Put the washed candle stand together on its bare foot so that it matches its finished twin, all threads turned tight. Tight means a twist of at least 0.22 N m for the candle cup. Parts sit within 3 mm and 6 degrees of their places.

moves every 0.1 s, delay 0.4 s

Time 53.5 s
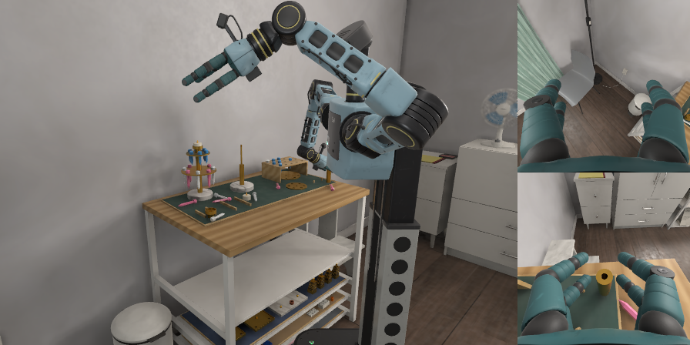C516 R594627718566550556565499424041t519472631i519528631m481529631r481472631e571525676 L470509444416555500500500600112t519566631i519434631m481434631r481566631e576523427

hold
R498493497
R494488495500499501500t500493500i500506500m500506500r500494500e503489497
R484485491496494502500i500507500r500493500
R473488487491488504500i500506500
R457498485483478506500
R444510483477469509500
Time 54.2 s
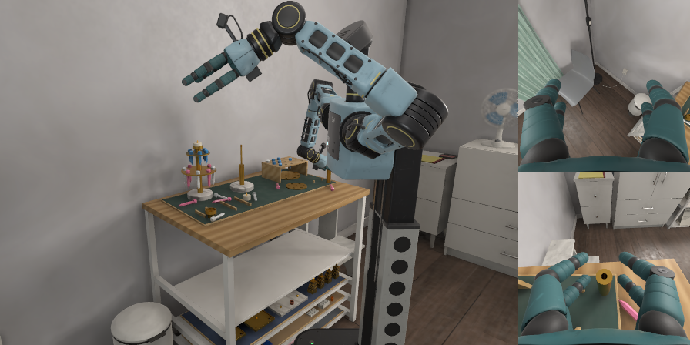C516 R593626717565550556565500424042t519471631i519529631m481529631r481471631e571524676 L470509444416555500500500600112t519566631i519434631m481434631r481566631e576523427

R435520481473462511500
R430525479471458513500
R429526477472457514500
R433524476474458513500e506498499
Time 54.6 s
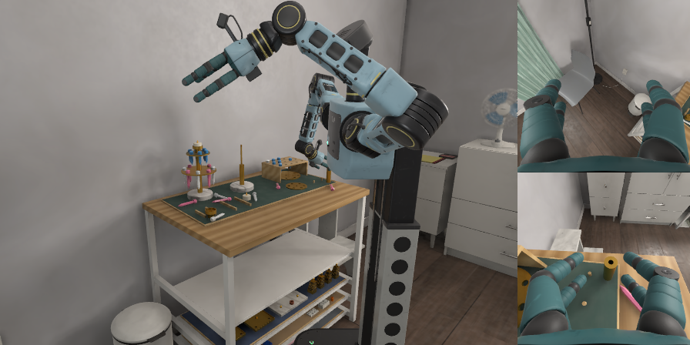C516 R579625713548565559581493442054t519465631i519535631m481534631r481465631e572517673 L470509444416555500500500600112t519566631i519434631m481434631r481566631e576523427

R445520478479464512500e505501500
R459514483484473509500e504502501
R476509489490484506500e502502501
Re500500500
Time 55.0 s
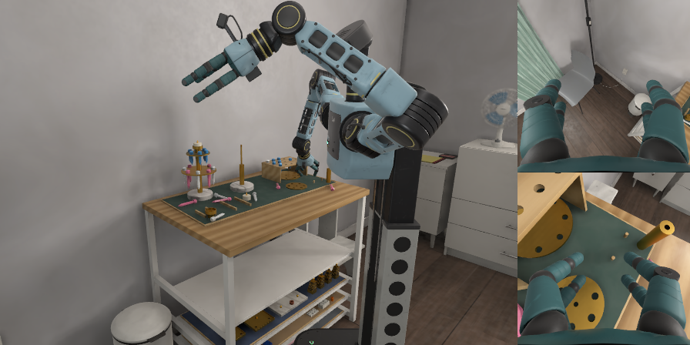C516 R559633707517583553598493480054t519465631i519535631m481534631r481465631e573514672 L470509444416555500500500600112t519566631i519434631m481434631r481566631e576523427

R496502498498497502500
hold
hold
hold
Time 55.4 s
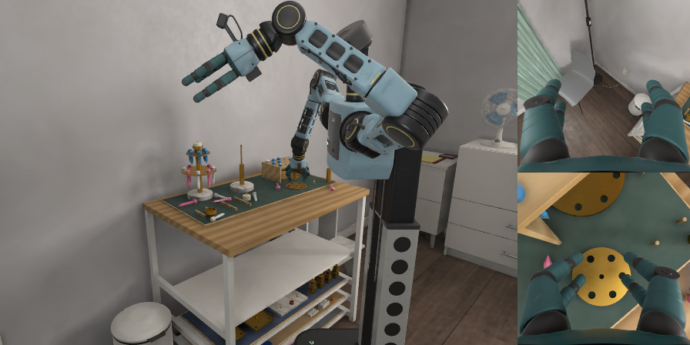C516 R548637702499590543600499503054t519465631i519535631m481534631r481465631e573515672 L470509444416555500500500600112t519566631i519434631m481434631r481566631e576523427

R502505500
R502511500
R502516500
R501516500
R501512500
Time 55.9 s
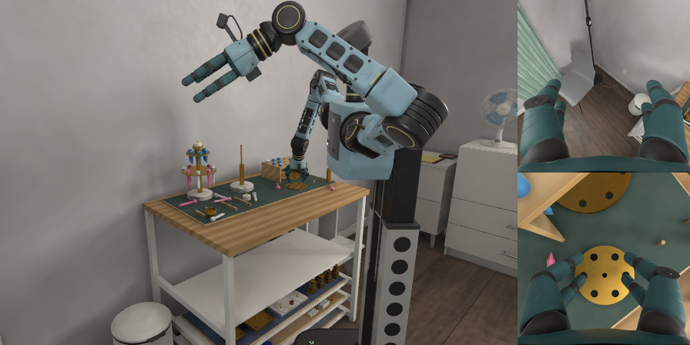C516 R548637702498591542600500504054t519465631i519535631m481534631r481465631e573515672 L470509444416555500500500600112t519566631i519434631m481434631r481566631e576523427

hold
hold
Rm500501501
Rr500500501
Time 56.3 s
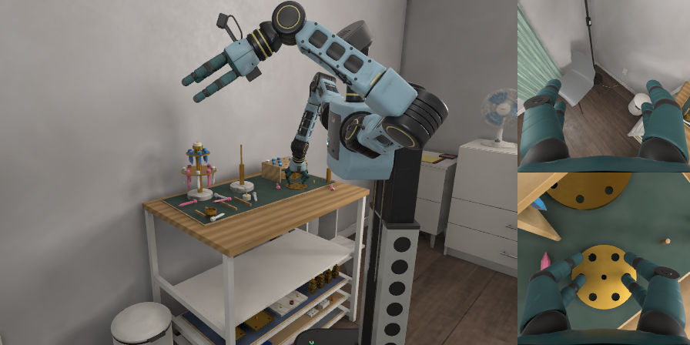C516 R548641702498591542600500504054t519465631i519535631m481534631r481465631e573520674 L470509444416555500500500600112t519566631i519434631m481434631r481566631e576523427

hold
Rt500506500i500494500m500494501
Rt500502500i500496500m500496500r500504500
Rt500505500i500491499m500491499r500510499
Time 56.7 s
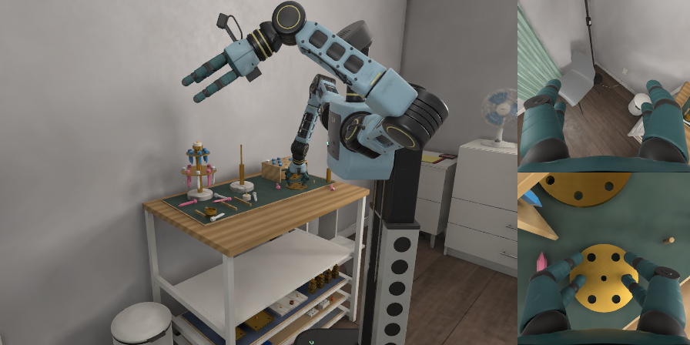C516 R548642702498591542600500504054t519465631i519535631m481535631r481465631e573520674 L470509444416555500500500600112t519566631i519434631m481434631r481566631e576523427

Rt500506499i500490498m500488498r500513498
R500501500t500507499i500490498m500487498r500514498
Rt500508499i500490498m500487498r500513498
Rt500507498i500491498m500486497r500514497
Rt500505499i500493498m500484497r500515497
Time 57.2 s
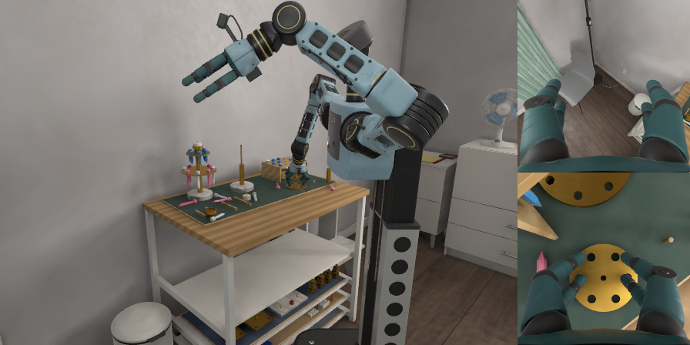C516 R548642702498591542600500504041t519470631i519527631m481530631r481469631e573520674 L471509444416555500500500600112t519566631i519434631m481434631r481566631e576523427

Rt500504499i500494498m500483496r500516496
Ri500495499m500482496r500518496
Rt500503499i500495499m500480495r500519495
R501501500t500503499i500496499m500479495r500521495
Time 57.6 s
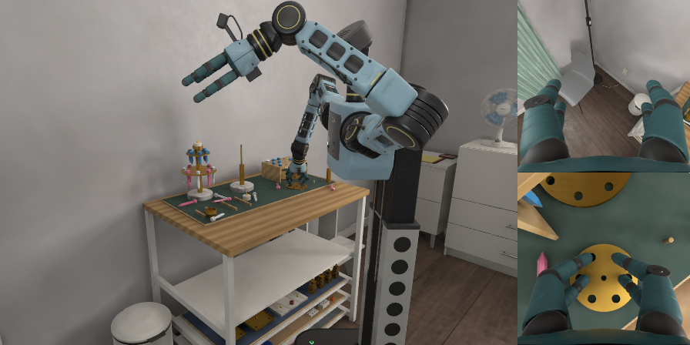C516 R548642702498591542600500504021t519479629i519516628m481529631r481470631e573520674 L471509444416555500500500600112t519566631i519434631m481434631r481566631e576523427

Rt500503499i500496498m500478494r500522494
Rt500503499i500496498m500476493r500523493
Rt500501500i500498499m500478494r500522494
Rt500499500i500502501m500480495r500520495
Rt500497501i500505502m500482496r500517496
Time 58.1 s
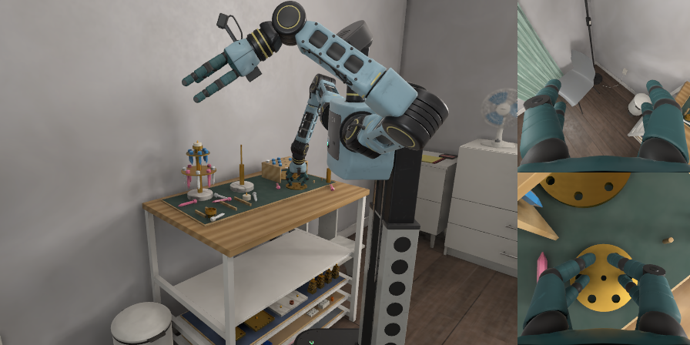C516 R548642702498591542600500504011t519484628i519510626m481529631r481470631e573520674 L470509444416555500500500600112t519566631i519434631m481434631r481566631e576523427

Rt500492503i500514505m500494500r500507500
Rt500493503m500493500r500508500
Rm500492500r500509500
Ri500505502m500491500r500511500
R501499500m500490499r500512499
R500495500m500489499r500513499
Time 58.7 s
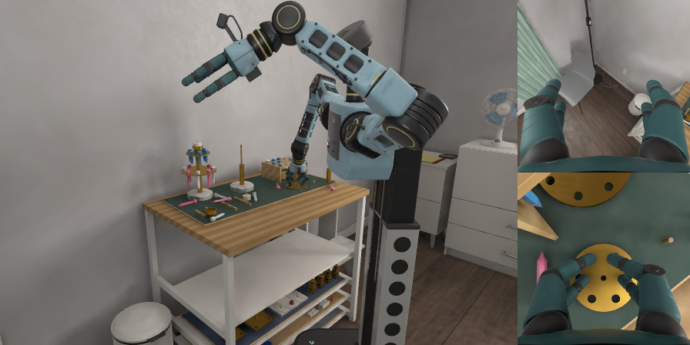C516 R548642702498591542600500504024t519478630i519519629m481529631r481470631e573520674 L471509444416555500500500600112t519566631i519434631m481434631r481566631e576523427

R499489499m500488498r500514498
R491480490503503501500m500487498r500515497
R481472479506507502500m500485497r500515496
R467473463507512503500m500484497r500516496
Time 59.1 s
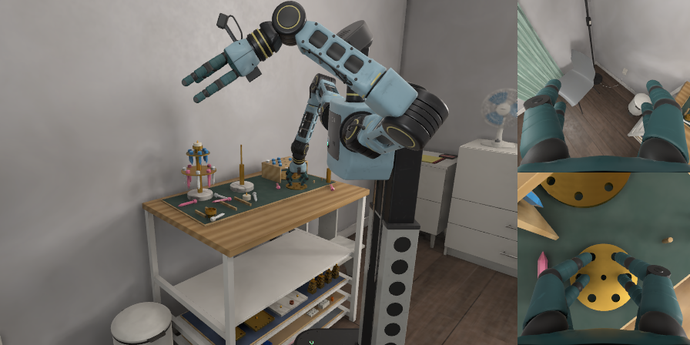C516 R548641702498591542600500504031t519477631i519524631m481529632r481471633e573519674 L470509444416555500500500600112t519566631i519434631m481434631r481566631e576523427

R456477452507515503500m500483496r500517495
R449487443504517502500m500481495r500518495
R447496440501518501500m500480495
R449509444497518500500m500479494r500519494
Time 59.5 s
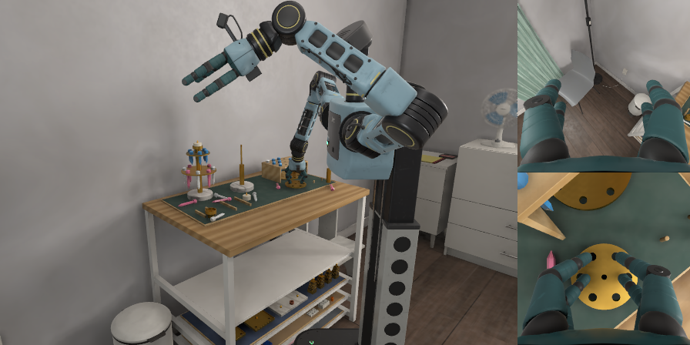C516 R545636699499589545600501500031t519476631i519524631m481530633r481472633e573515672 L471509444416555500500500600112t519566631i519434631m481434631r481566631e576523427

R454519452493517499500m500478493r500520493
R465523465492513499500m500477493r500521493
R477521477493509499500m500476492
R488514488496505500500m500476492r500523492
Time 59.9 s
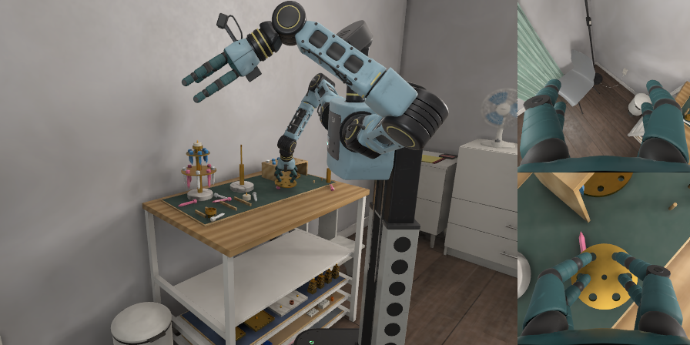C516 R530632682506587549598504483031t519476631i519524631m481530633r481472633e571528677 L470509444416555500500500600112t519566631i519434631m481434631r481566631e576523427

Rm500475491r500524492
Rm500474491r500525491
R500500499m500474490r500527491
Rm500473490r500528490
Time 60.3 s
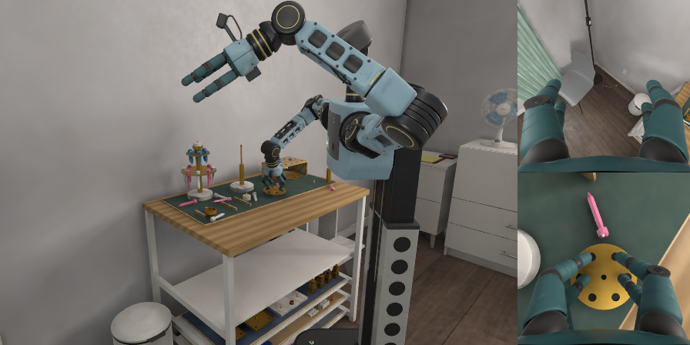C516 R518639671514590541595500468031t519476631i519524631m481529632r481471632e569549678 L470509444416555500500500600112t519566631i519434631m481434631r481566631e576524427

Rm500472490r500529490
Rm500471489r500530489
R501500500m500470489r500531489
R501503500m500469488r500532488
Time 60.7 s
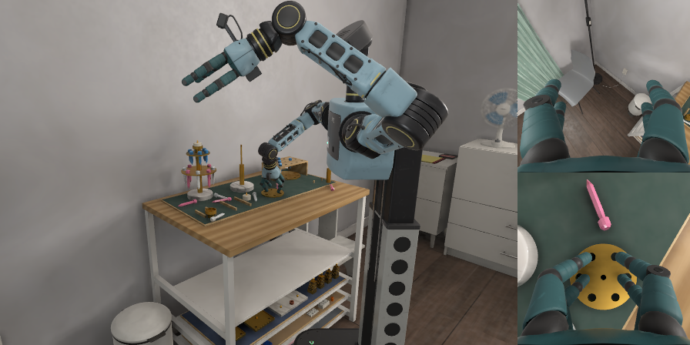C516 R518640671514591540595500468031t519476631i519524631m481529632r481470632e568550678 L470509444416555500500500600112t519566631i519434631m481434631r481566631e576524427

R501506500499501500500m500469487r500533487
R500506500m500468487r500534487
Rm500467486r500534486
Rm500466486r500535485
R501500500m500465485r500536485
Rm500464485r500537484
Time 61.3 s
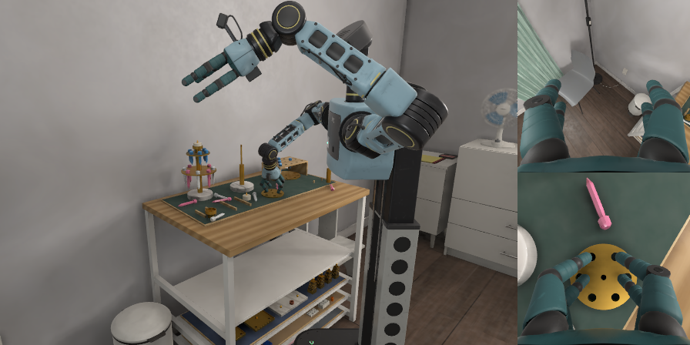C516 R518641671514591540595500467031t519476631i519524631m481529632r481470632e568552678 L470509444416555500500500600112t519566631i519434631m481434631r481566631e576524427

Rm500463484r500538483
Rt500493500i500507500m500469487r500532486
Rt500483501i500517500m500478491r500523491
Rt500485500i500516500m500480491r500521491
Rt500490500m500482492r500519492
Rm500484493r500517493
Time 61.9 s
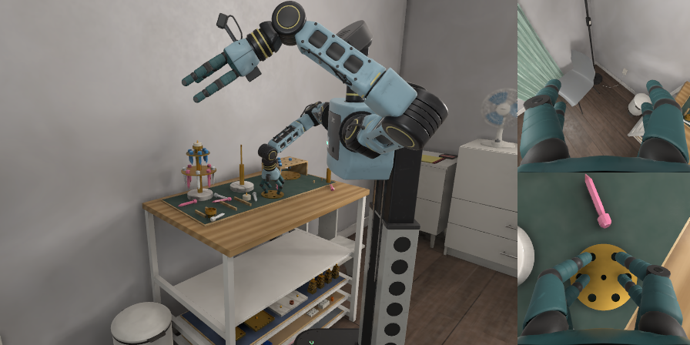C516 R518642671514591539594500467037t519473631i519526631m481529632r481471632e568552678 L470509444416555500500500600112t519566631i519434631m481434631r481566631e576524427

Rm500485495r500515495
Rm500487497r500513496
Rm500489498r500511497
Rm500491498r500509498
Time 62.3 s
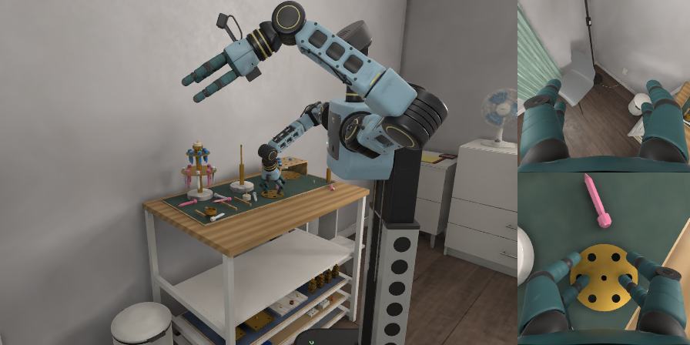C516 R518642671514591539594500467063t519460631i519540631m481530629r481471629e568552678 L470509444416555500500500600112t519566631i519434631m481434631r481566631e576524427

Rm500492499r500507499
Rm500494500r500505500
Rm500496500r500503500
Rm500498501r500501501
Rm500500501r500499501
Rm500502501r500497501
Rm500505501r500494501
Rm500509501r500491501
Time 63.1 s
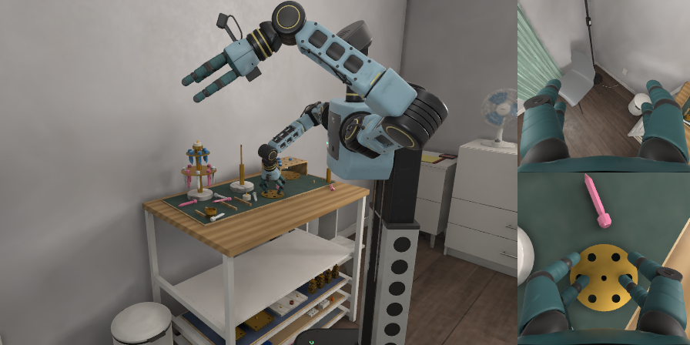C516 R518642671514591539594500467064t519460631i519540631m481530630r481470630e568552678 L470509444416555500500500600112t519566631i519434631m481434631r481566631e576524427

Rm500509500r500492500
hold
hold
hold
Rr500499500
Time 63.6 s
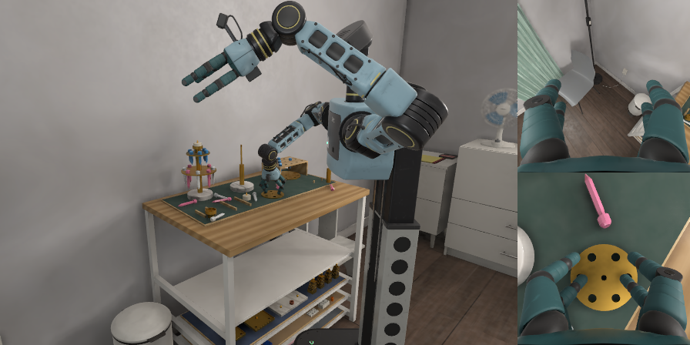C516 R518642671514591539594500467064t519460631i519540631m481535631r481464631e568552678 L470509444416555500500500600112t519566631i519434631m481434631r481566631e576524427

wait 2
R501494500
R502488501501499501500t500494500i500506500m500506500r500494500
R505481507505496501500t500493500r500493500
R510479515511493502500i500506500m500506500r500494500
R520483531521487503500
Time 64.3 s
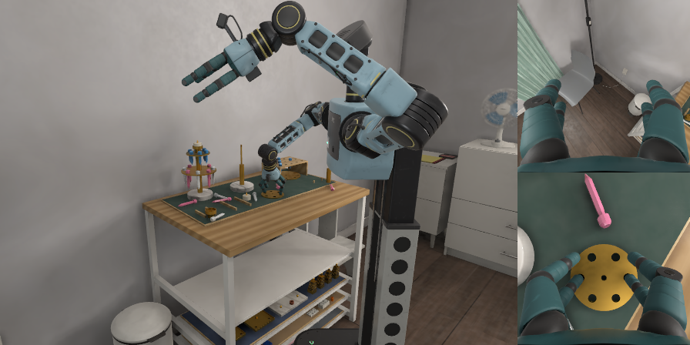C516 R518641671514591539594500467064t519460631i519540631m481540631r481460631e568552678 L470509444416555500500500600112t519566631i519434631m481434631r481566631e576524427

R528489545529481504500
R537494555534475503500
R543496561535471503500
R548498562534468502500
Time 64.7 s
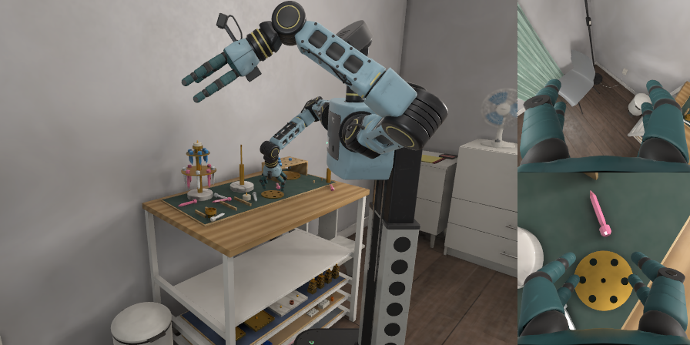C516 R521635677508585552597506475076t519454631i519546631m481546631r481454631e569544679 L470509444416555500500500600112t519566631i519434631m481434631r481566631e576524427

R552500562531466501500
R556503561527464499500
R559505559522463498500
R560509554517464498500
